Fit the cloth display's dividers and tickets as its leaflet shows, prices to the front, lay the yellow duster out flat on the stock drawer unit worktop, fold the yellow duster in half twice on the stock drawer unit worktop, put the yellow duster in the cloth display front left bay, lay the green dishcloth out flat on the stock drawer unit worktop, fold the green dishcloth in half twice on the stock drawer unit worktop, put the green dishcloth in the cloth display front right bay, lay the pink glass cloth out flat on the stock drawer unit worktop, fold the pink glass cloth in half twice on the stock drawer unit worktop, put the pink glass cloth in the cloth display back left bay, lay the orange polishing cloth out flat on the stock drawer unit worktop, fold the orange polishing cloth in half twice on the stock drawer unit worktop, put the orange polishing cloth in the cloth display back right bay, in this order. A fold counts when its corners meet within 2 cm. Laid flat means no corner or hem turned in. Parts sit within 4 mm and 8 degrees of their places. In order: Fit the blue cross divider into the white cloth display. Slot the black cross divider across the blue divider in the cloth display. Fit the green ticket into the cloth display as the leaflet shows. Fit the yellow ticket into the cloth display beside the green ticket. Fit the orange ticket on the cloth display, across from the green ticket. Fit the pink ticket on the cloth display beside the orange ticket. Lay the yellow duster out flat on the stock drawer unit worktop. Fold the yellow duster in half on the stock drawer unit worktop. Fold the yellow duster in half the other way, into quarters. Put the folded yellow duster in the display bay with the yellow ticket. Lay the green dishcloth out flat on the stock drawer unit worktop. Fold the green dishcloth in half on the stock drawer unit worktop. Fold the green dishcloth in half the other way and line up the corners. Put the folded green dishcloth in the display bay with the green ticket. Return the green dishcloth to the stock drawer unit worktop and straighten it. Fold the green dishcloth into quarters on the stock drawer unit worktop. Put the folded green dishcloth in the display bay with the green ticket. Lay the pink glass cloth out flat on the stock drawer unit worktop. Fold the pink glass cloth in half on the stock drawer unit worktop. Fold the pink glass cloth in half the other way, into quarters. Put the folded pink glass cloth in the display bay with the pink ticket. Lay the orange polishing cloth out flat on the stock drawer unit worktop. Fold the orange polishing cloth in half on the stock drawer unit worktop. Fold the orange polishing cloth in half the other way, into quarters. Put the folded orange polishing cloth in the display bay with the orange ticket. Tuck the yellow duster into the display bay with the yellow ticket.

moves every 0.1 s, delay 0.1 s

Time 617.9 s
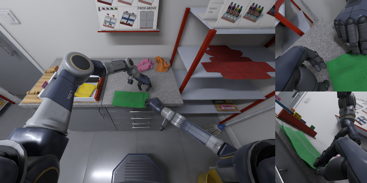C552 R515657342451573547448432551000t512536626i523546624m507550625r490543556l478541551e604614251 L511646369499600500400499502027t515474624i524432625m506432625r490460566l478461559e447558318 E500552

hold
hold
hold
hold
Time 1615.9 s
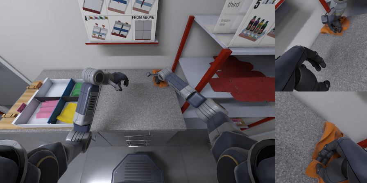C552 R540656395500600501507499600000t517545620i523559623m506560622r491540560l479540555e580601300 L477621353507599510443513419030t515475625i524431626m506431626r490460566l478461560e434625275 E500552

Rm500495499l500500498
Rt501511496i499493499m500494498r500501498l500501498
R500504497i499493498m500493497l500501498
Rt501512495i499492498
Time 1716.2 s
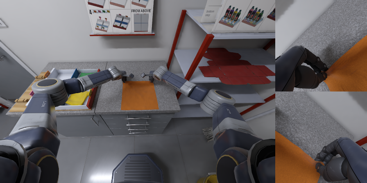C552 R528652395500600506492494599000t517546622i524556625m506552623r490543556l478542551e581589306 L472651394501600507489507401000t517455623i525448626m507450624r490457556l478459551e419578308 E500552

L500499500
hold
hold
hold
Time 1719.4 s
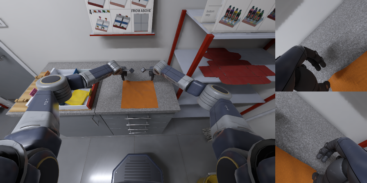C552 R528645401499600507492493599032t515524624i523570625m506570625r490540566l479539560e579586308 L472645400501600507489507401032t515477624i524430625m506430625r490460566l479461559e420574310 E500552

R500491496 L499491496
hold
L500499499
hold
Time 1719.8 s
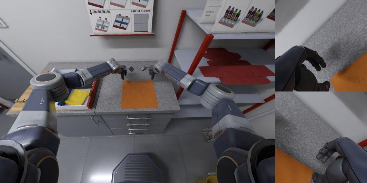C552 R528642400500600507492493599031t515523624i523569625m506570625r490541566l479539560e580585308 L472642399501600507489507401031t515477624i524431625m506430625r490460566l479461559e419573310 E500552

hold
R500502499499500500500 L501502498499499500500
R500505500t500501500 L502505498499498500500t500499500
R501508500498501500500 L503508499498497500500
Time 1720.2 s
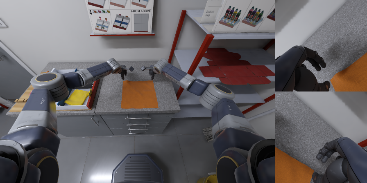C552 R528643400499600506492494599031t515523624i523569625m506570625r490541566l479539560e579585308 L472643399501600506489506401031t515477624i524431625m506430625r490460566l479461559e420573310 E500552

R501510500498502500500 L502510499498496500500
R501510501498502500500 L503511499498495500500
R500510501498501500500 L503511498498495501500t500499500
R500511501498501500500 L502511498498496501500t500500501
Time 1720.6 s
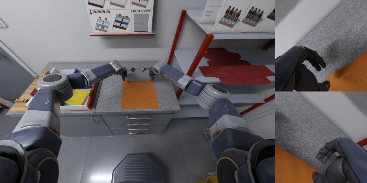C552 R528648401500600503494497600030t515524624i523569625m506570625r490541566l479539560e576587309 L473648399500600503496503400030t515476624i524431625m506430625r490460566l479461559e425576311 E500552

R501512500 L502511499498498500500t500501500
R500511499e493501502 L501511499499499500500t500501500
R500510499e494500502 L501510499
R501508499e494502502 L500508499
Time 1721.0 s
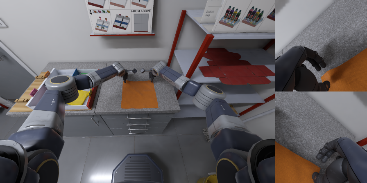C552 R528653401500600501495499600030t515524624i523569625m506570625r490541566l479539560e574588309 L474652399500600500499500400031t515476625i524431625m506430625r490460566l479461559e427578311 E500552

R500506498500500500500e495503501 L499505498t500499500
R500502498 L500502498
hold
hold
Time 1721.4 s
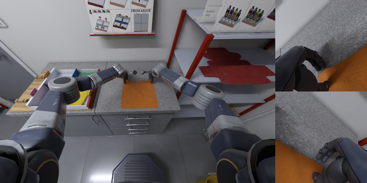C552 R528655401500600501495499600030t515524624i523569625m506570625r490541566l479539560e573588309 L474655399500600501499501400030t515475624i524431625m506430625r490460566l479461559e428579311 E500552

hold
R500500499 L500501498
R500502499 L500502498
R500503498 L500502499
R500502498t500503500i500497500m500497500 L500502499t500497500i500503500m500503500
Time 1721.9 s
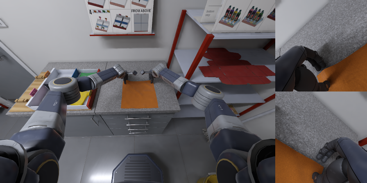C552 R528656401500600501495499600030t515524624i523569625m506570625r490541566l479539560e573588309 L474656399500600501499501400030t515475624i524431625m506430625r490460566l479461559e428580311 E500552

Rt501505499i500498499m500498499l500500499 Lt500495499i499501500m500502500r500500499
Rt500502500i500498500m500497500l501500500 Lt500498500i500502500m500503500r500499500
R500502499t501505499i500498500m500497499r500500499l500500499 Lt501494499i500502500m500502499r500500499
R500503499t500500501i500499501m500499501r500499500l500500501 L499502499t501488497i499506499m500505498r500500497l500500498
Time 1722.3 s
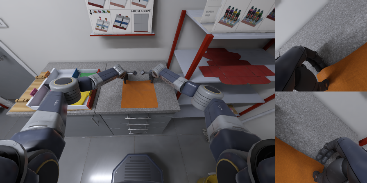C552 R528656401500600501495499600025t515527624i523567625m506567625r490541566l479539559e572589310 L474656399500600501499501400025t515473624i524433625m506433625r490460566l479461559e429580312 E500552

Rt501505499i500498499m500498499r500500499l500500499 L499503499t502481495i499509498m500508497l501500497
Rt501511498i500495499m500495499r500500497l500500498 Lt501487496i499506498m500506498r500500497
Rt501511497l501500497 L500502499t500497500i500502500m500502500r500500497l501499497
Rt501505499i500498500m500497500r500500497 Lt499516504i501493502m500493503r500500502l500500502
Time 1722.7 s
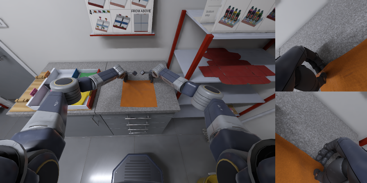C552 R528656401500600501495499600011t515536622i523562624m506562624r490540563l479539557e572589310 L474657399500600501499501400001t516457620i523441623m506440623r490460562l479461556e429580312 E500552

Rt500500501r500500497l501501497 L500502498i501491503r500500502l500500502
R500499499t500498501 L500500499t499515504i502490503
Rr500500497l500500498 Lt499512503i501492502r500500502l500500502
Rt500499500i500499500m500499500r500501498l500501498 Lt500510502
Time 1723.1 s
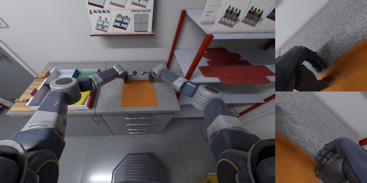C552 R528656402500600501495499600010t516537623i523562624m506561624r490540560l479540555e572589310 L474656400500600501499501400021t515470624i524433626m506434625r490460564l479461558e429580312 E500552

Lr500500502
Rl500501499 Lt500508501i500500499
Rt500499501r500501500 Li500502499
Rt500498501m500501500l500500501 Li500503499
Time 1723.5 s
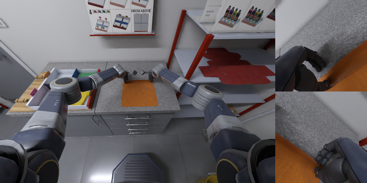C552 R528656402500600501495499600009t516537623i524561625m506560624r490541559l479541553e572589310 L474656400500600501499501400027t515474625i524431626m506433625r490460566l479461560e429580312 E500552

R500500498t500501500i500499500m500499500r500500502l500499502 Lt500497500i500506500m500504500
R500501498t501508498i499495499m500496499r500500501l500500501 Lt500495500
R500502499t501514495i499492498m500493497r500500499l500500499 Lt500495499i499502499m500502499
R500502500t501513495i499493498m500493497r500501497l500501498 Lt500498500i500503500m500502500
R500502499t501510496i499494498l500501498 L499502499t500495500i500504500m500503500
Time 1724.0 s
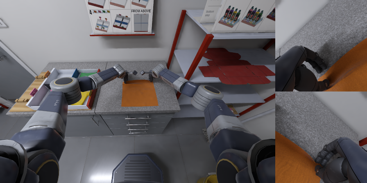C552 R528657402500600501495499600000t516543621i523557624m506557623r490542559l478541554e572589310 L474656400500600501499501400019t515471624i524436625m506437625r490460566l479461560e429580312 E500552

R500503499r499501498l500501498 Lt500496500
Rt501509497r499501498 Lt501498500m500501500
Rm499494499 Lt501491497i499505498m500505498r500500498l500500499
Rt501510496m499494498 Lt502485495i499508497m500508497r500500497l500500497
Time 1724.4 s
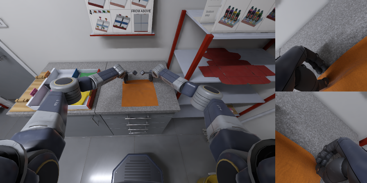C552 R528657402500600502495498600000t516543621i523556624m506557623r490543556l478542551e572589310 L474656400500600501499501400013t515468624i524440625m506440625r490460566l479461560e429580312 E500552

Ri500494499 L500503499t502485495i499508498r500500497l501500497
R500503498 Lr500500497
Rt501511496m500494498 Lt500494498i499503499r500500497l501499498
Ri499494498 L500502499t500497500i499502500m500501500r500500497l500500498
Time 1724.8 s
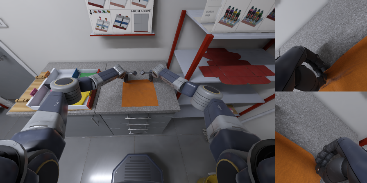C552 R528656402500600502495498600000t516543621i523555624m506556623r490543556l478542551e572589310 L474656400500600501499501400000t516459622i523446624m506446623r490460562l479461556e429580312 E500552

L500503499t500499500i500501500r500500497l500500498
Rt501509497i499496499 Lt500502501i500499501m500499501r500500497l500500498
Rt500505498i499497499m500496498 Lr500499498
Rt501509496i499495498m500494497 Lt500499500i500501500m500501500l500499499
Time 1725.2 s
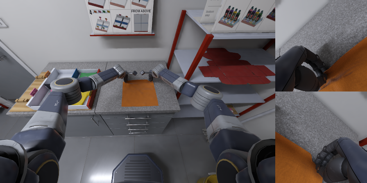C552 R528657402499600502495498600000t516545621i523554624m506555624r490543556l478542551e572589310 L474656400500600501499501400000t516459622i523446624m506446624r490459558l479460553e429581312 E500552

Rt501510496m500493497 Lt501493498i500504499m499504499r500498500
Lt501487495i499506497m499506497r499498499l500499499
Ri499495498 Lm499506497
R500504498t501511496 Lt501487495i499507498r500499498l500499499
L500503498500500500500i499507498m500505498l500499499
hold
R501504498m499493497 L500503498t501487495i498507497l500500499
